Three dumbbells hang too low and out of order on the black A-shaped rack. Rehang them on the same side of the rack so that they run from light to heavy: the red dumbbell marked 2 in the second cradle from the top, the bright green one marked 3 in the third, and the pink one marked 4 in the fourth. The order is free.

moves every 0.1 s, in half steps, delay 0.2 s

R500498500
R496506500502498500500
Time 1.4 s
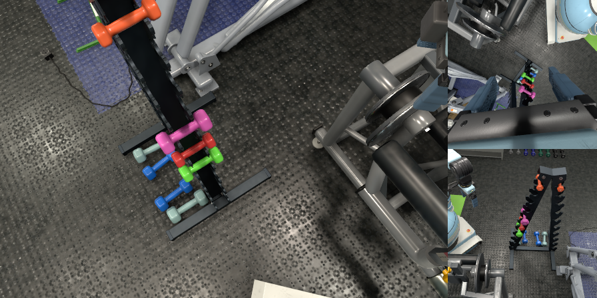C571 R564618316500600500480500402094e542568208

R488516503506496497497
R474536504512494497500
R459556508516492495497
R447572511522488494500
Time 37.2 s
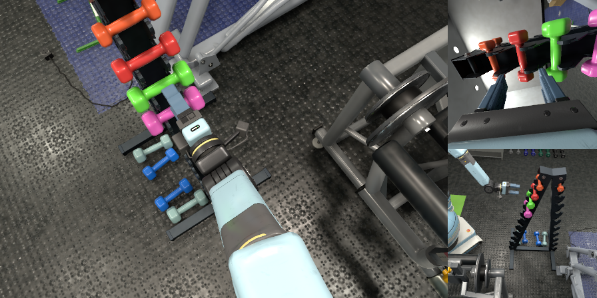C571 R459666335445507583504600494061e516575221

hold
hold
hold
hold
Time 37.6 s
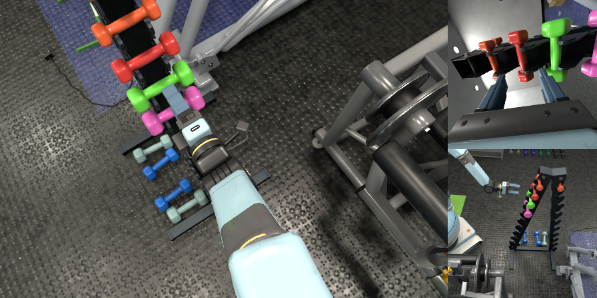C571 R459666335445507583504600494061e516575221

done
